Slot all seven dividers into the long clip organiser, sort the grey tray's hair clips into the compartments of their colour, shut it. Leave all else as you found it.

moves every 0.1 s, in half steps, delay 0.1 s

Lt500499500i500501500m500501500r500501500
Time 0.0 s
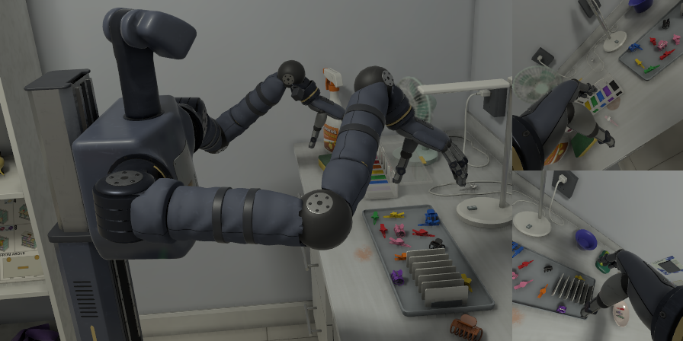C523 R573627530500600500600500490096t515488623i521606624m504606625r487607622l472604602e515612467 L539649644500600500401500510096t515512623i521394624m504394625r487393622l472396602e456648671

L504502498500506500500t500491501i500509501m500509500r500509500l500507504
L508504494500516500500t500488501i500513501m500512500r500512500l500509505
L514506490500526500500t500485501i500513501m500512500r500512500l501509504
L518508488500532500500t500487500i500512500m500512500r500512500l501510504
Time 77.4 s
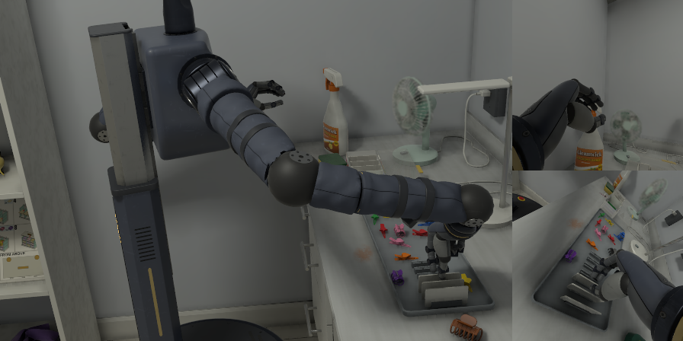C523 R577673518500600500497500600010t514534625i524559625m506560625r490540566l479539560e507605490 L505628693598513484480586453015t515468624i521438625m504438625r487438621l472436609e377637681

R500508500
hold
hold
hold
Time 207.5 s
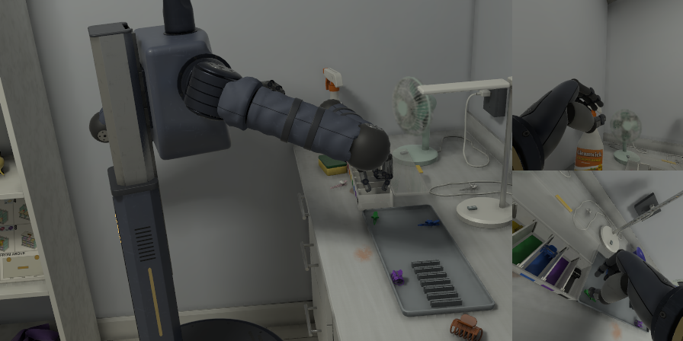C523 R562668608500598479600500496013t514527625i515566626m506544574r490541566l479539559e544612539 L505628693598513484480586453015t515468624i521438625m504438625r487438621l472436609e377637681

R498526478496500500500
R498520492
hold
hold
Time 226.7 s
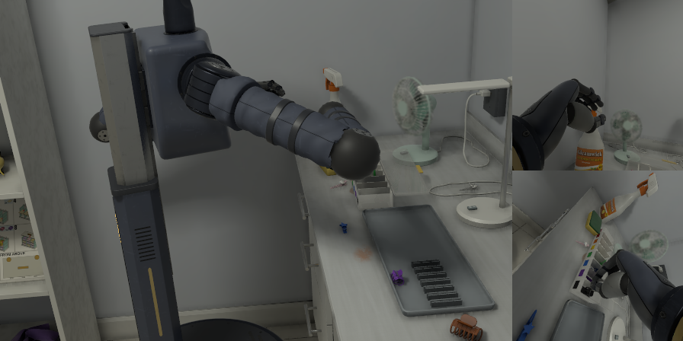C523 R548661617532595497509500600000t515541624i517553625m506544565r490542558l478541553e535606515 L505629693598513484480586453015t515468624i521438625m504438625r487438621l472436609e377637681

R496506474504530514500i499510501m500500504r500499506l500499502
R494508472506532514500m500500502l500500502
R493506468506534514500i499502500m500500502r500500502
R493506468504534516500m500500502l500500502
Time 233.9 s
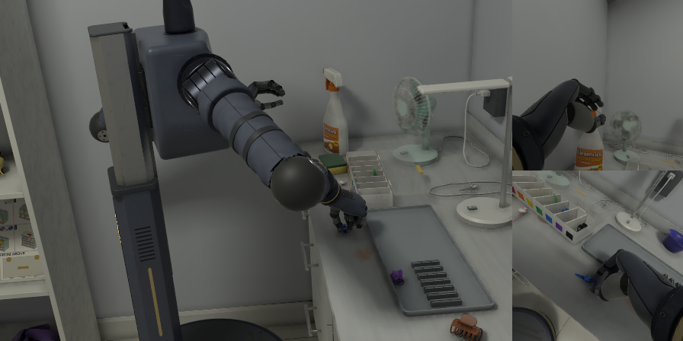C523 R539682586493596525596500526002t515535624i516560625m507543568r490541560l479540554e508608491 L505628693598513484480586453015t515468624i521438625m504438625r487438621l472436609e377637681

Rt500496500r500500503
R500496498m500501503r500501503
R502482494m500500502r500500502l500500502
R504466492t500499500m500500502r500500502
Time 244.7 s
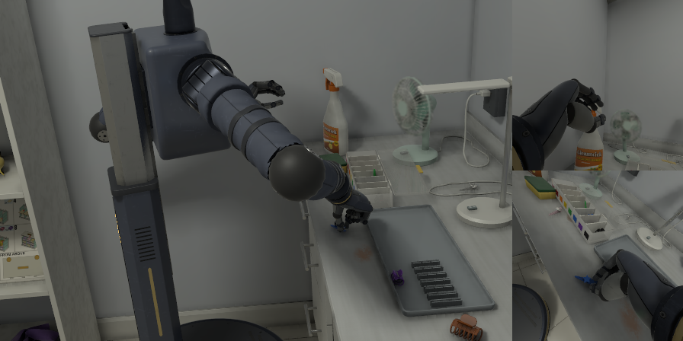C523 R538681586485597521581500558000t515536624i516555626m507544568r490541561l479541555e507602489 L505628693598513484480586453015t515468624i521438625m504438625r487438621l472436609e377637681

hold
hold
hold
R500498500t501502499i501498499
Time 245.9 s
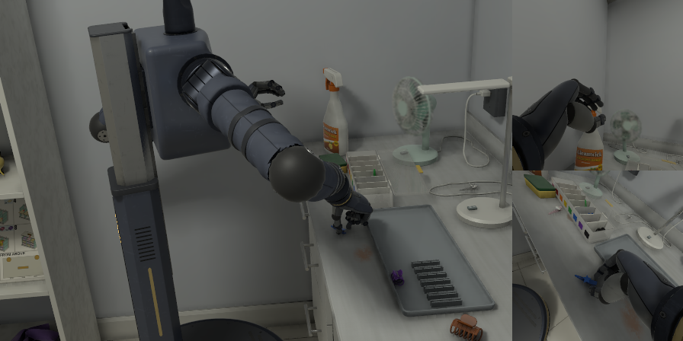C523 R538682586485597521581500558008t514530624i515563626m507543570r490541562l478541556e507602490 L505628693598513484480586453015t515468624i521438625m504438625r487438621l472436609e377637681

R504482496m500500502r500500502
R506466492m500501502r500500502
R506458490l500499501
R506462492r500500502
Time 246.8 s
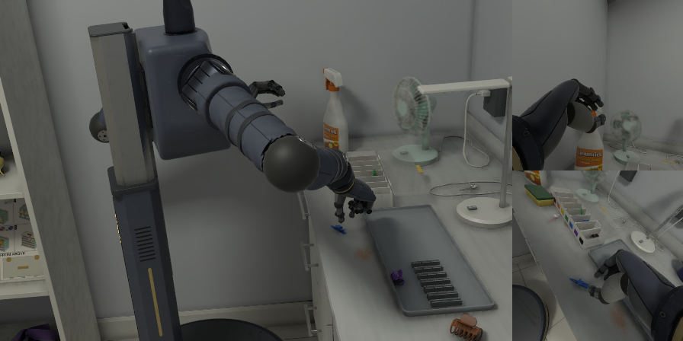C523 R540673584485597521581500558009t515530624i515564626m507544574r490541567l479540560e505597487 L505628693598513484480586453015t515468624i521438625m504438625r487438621l472436609e377637681

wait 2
R494518506
R490534510
R490536508
R494530506
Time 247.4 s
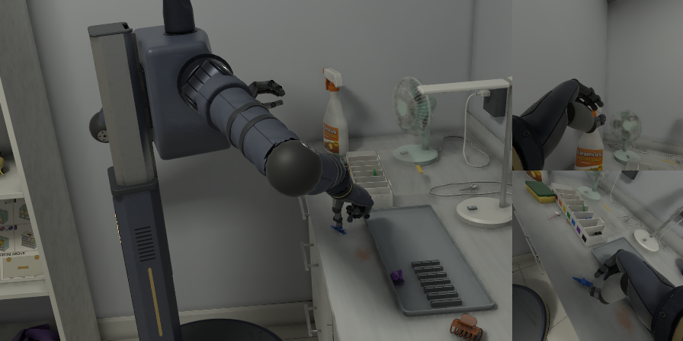C523 R538678585485597521581500559009t515530624i515564626m507544574r490541567l479540560e506599488 L505628693598513484480586453015t515468624i521438625m504438625r487438621l472436609e377637681

R496524504
R498520502
R500512498
hold
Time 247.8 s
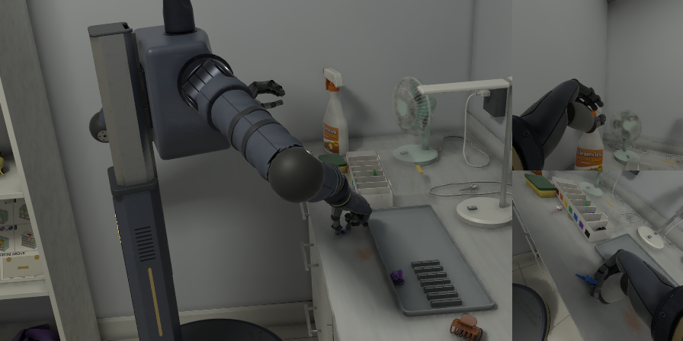C523 R538683586485597521581500559009t515530624i515564626m507544574r490541567l479540560e507603490 L505628693598513484480586453015t515468624i521438625m504438625r487438621l472436609e377637681

hold
R500502500
Rt499503500i500495500
Rt500504500
Rt500504500i501494500
R500502500498500500500t500504500i501493500
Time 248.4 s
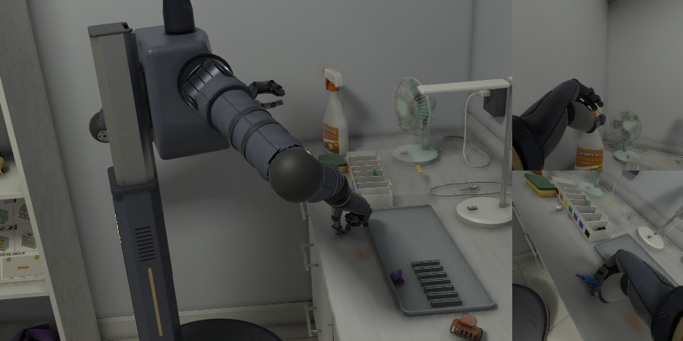C523 R538683585485597521581500559005t515532624i515561626m507544574r490541567l479540560e507603490 L505628693598513484480586453015t515468624i521438625m504438625r487438621l472436609e377637681

Rt500504500i501494500
R498494500500500500500t500504500i501493499
R498486500t500501500i501496499
R500476500t500505498i501493497m500500499r500500498l500500499
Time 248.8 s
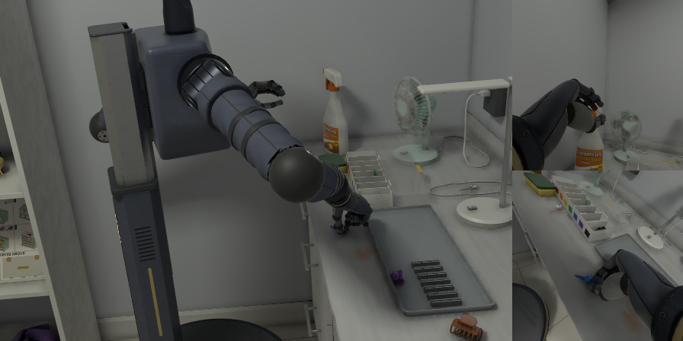C523 R538682585485597521581500558000t515535625i516556626m507544574r490541567l479540560e507603490 L505629693598513484480586453015t515468624i521438625m504438625r487438621l472436609e377637681

R502470500i501494498m500500497r500500497l500500497
R500468500i500496498r500500497
R500468500i500496499m500500497r500500497l500500498
R500480500t501504499m500500497r500500497l500500498
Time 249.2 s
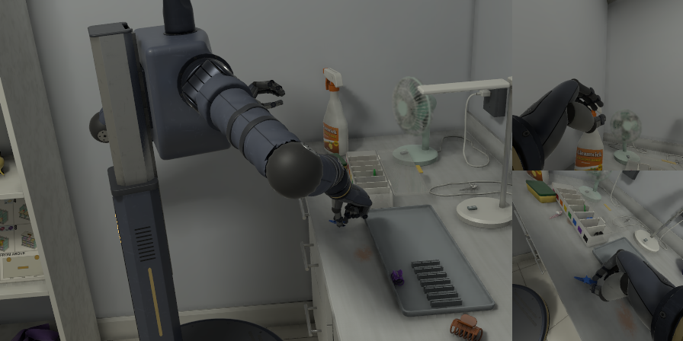C523 R538676585485597521581500558000t515535624i516555626m507544571r490541564l479540557e506600488 L505628693598513484480586453015t515468624i521438625m504438625r487438621l472436609e377637681

Rr500501498
hold
hold
R502482510498496498500
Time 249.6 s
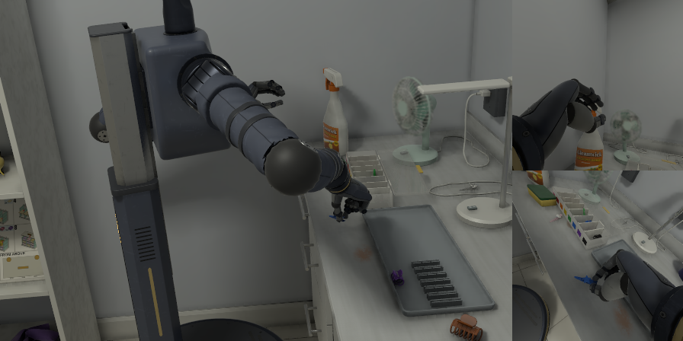C523 R538674585485597521581500558000t515535624i516555626m507544568r490541561l479540555e506598488 L505628693598513484480586453015t515468624i521438625m504438625r487438621l472436609e377637681

R504466522494492496500
R509466538490486490500
R511476550486478484500e549526535
R511482556484474482500e559528545
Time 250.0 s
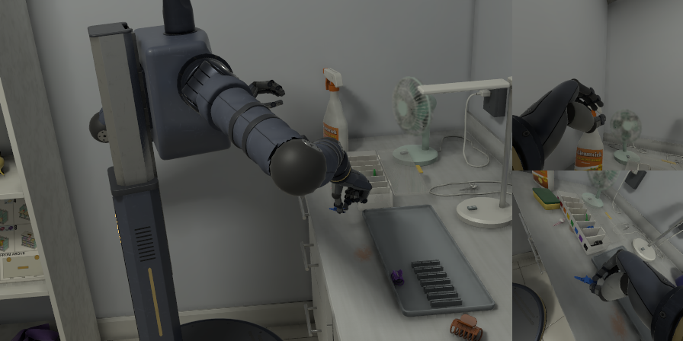C523 R539669589488598516578500563000t515535624i516555626m507544568r490541561l479540555e509600490 L505628693598513484480586453015t515468624i521438625m504438625r487438621l472436609e377637681

R511484558482474482500
R511484558482476482500
R509482558484476482500
R507484558486474480500
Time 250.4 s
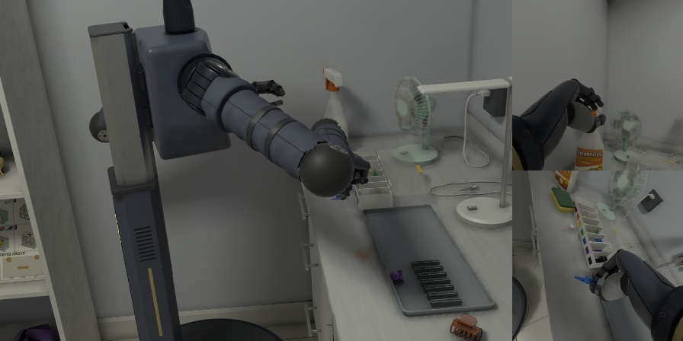C523 R542665601499600502564499577000t515535624i516555626m507544568r490541561l479540555e522606501 L505628693598513484480586453015t515468624i521438625m504438625r487438621l472436609e377637681

R505484560488474480500
R505484560490476478500
R505484558490476478500
R509486556490474478500
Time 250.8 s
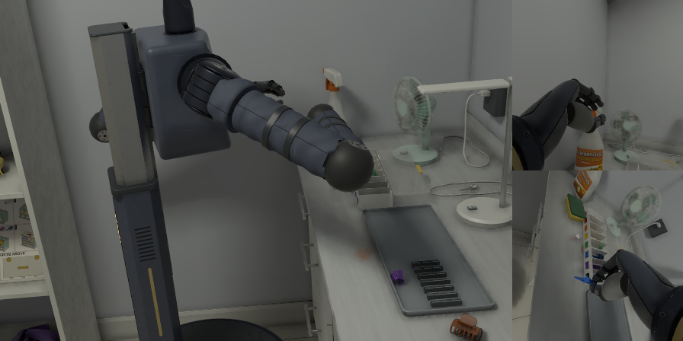C523 R544662614514599493549499587000t515535624i516555626m507544568r490541561l479540555e533611515 L505628693598513484480586453015t515468624i521438625m504438625r487438621l472436609e377637681

R515488554490474478500
R521494548492476478500e529492550
R527496544494476476500
R531500538496474476500
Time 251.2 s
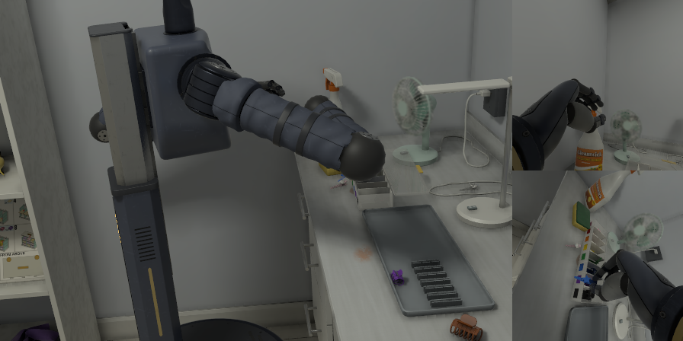C523 R548659625532594490531500595000t515535624i516555626m507544568r490541561l479540555e540611527 L505628693598513484480586453015t515468624i521438625m504438625r487438621l472436609e377637681

R533502533496474476500
R536504529498476478500
R536504525498478480500t501505498i501495498r500500499
R530506520498482482500t501506498i501493498m500500499l500501499
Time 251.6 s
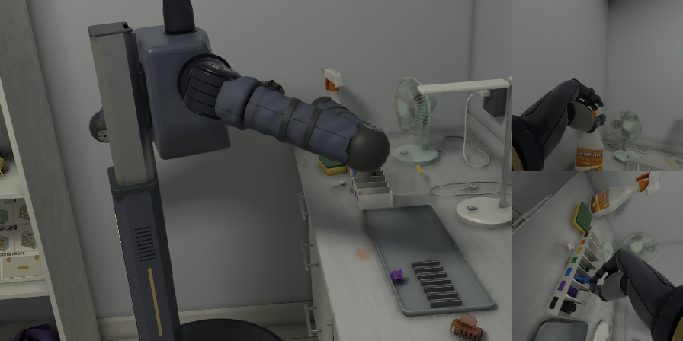C523 R555659633549587494513499599000t515535624i516555626m507544568r490541561l479540555e543610533 L505628693598513484480586453015t515468624i521438625m504438625r487438621l472436609e377637681

R522504514498488488500i501494499r500500498
R512502508500494494500t501505499i501495499r500500499
hold
Rr500500501
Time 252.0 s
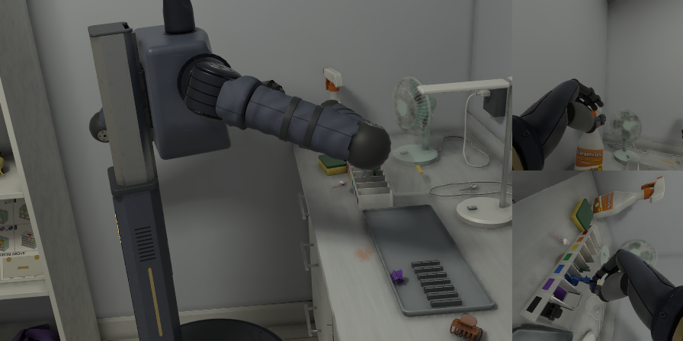C523 R561660636557582498503500600000t515536624i516555626m507544568r490541560l478541554e544609534 L505628693598513484480586453015t515468624i521438625m504438625r487438621l472436609e377637681

hold
hold
R500520500
R498540500
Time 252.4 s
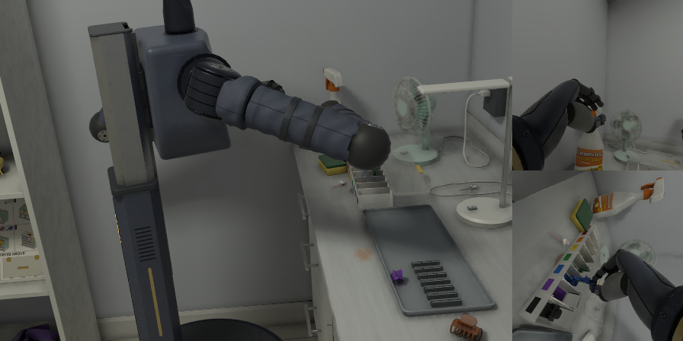C523 R561660636558582499503500600000t516535624i516555626m507544568r490541560l478541554e544610534 L505628693598513484480586453015t515468624i521438625m504438625r487438621l472436609e377637681

R496544500
R494534500
R492526500
R488520500
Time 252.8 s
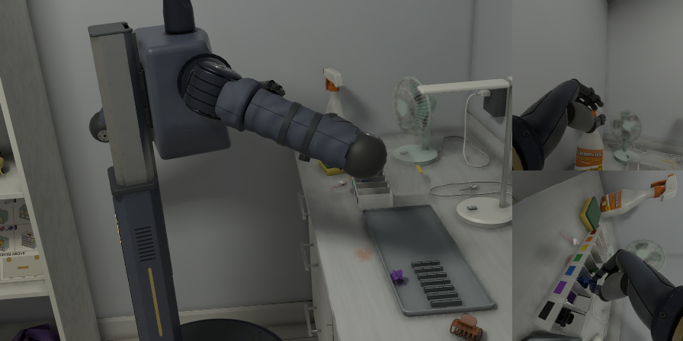C523 R560669636558582498503500600000t516535624i516555626m507544568r490541560l478541554e542615534 L505628693598513484480586453015t515468624i521438625m504438625r487438621l472436609e377637681

R492512500
hold
R500500500
hold
Rt500503499i500496498
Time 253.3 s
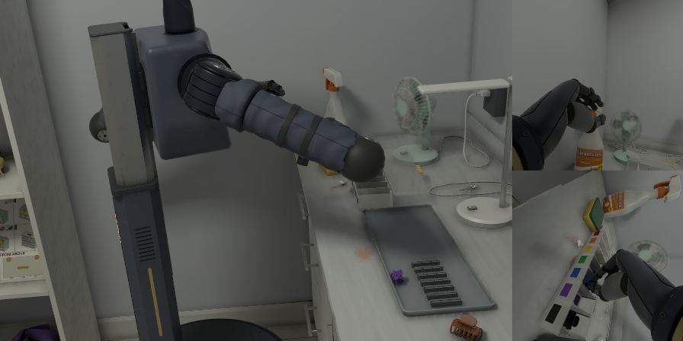C523 R559671636558582498503500600000t516535624i516555626m507544568r490541560l478541554e541617535 L505628693598513484480586453015t515468624i521438625m504438625r487438621l472436609e377637681

R500496500t500501500i500499500
R500494500t500499500i500501500
R500492500t500498500i500502500
R500492498t500497500i500503500
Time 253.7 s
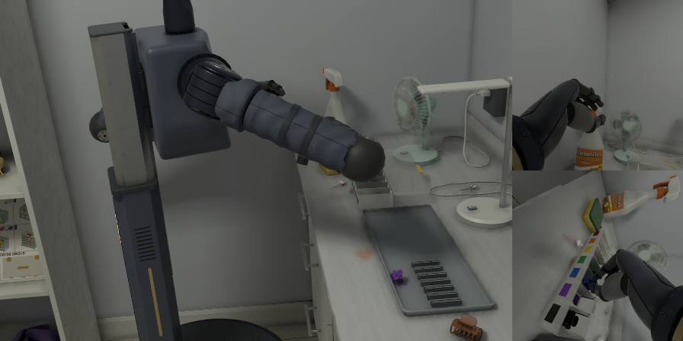C523 R559670636557582498503500600000t515534624i516555626m507544568r490541560l478541554e541616535 L505628693598513484480586453015t515468624i521438625m504438625r487438621l472436609e377637681

R500486494t500496500i499508501e506484496
R500480488500502500500t500488500i499519498m500500503r500500502l500500502e504482490
R502484470500512504500t500490500i499516499m500500505
R501492448502524506500t500496500i499510498m500500502r500500502
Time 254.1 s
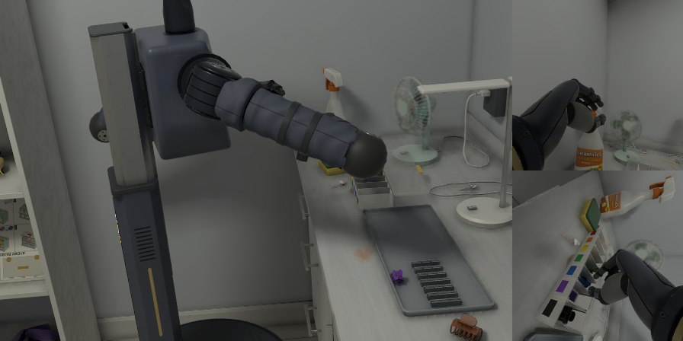C523 R559667634557582498505500600014t515525625i516565627m507544569r490541562l478541555e542614533 L505628693598513484480586453015t515468624i521438625m504438625r487438621l472436609e377637681

R501498430504530508500t500501500i500502500m499500502r500500502l500500502
R501500420504534508500i500499500m499500502
R501502416502536508500r500500502
R501502418502536508500m500500502l500500501e471492444
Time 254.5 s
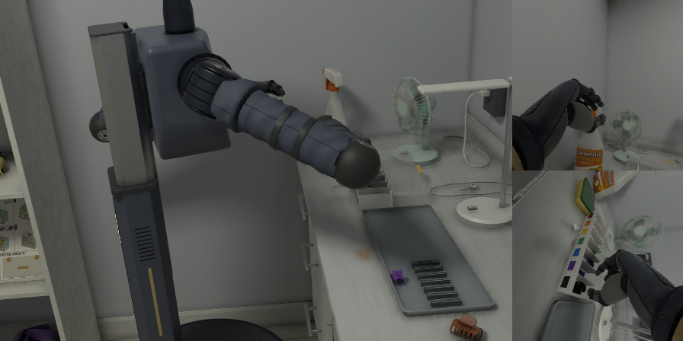C523 R559666618550585487527498596018t515524624i515570626m506544573r490541564l478541558e537614523 L505628693598513484480586453015t515468624i521438625m504438625r487438621l472436609e377637681

R503500418504534508500e471482448
R503500416504534508500r500499501
R503500414502536510500l501499501
R503500416502536510500
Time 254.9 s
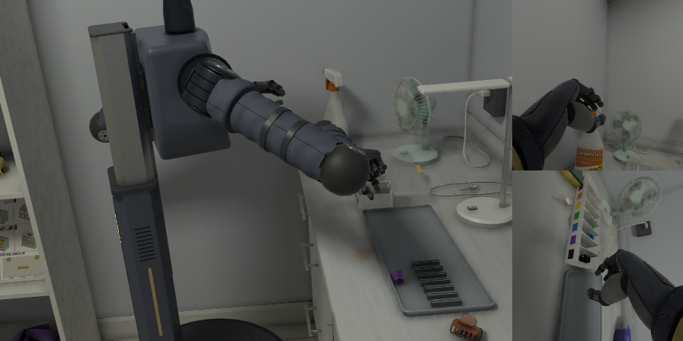C523 R559667600541589478551498586017t515524624i515570626m506543574r490541565l478540558e530611511 L505628693598513484480586453015t515468624i521438625m504438625r487438621l472436609e377637681

R503500416502536508500
R501502416504536508500
R503500416506534506500
R503502414506534506500
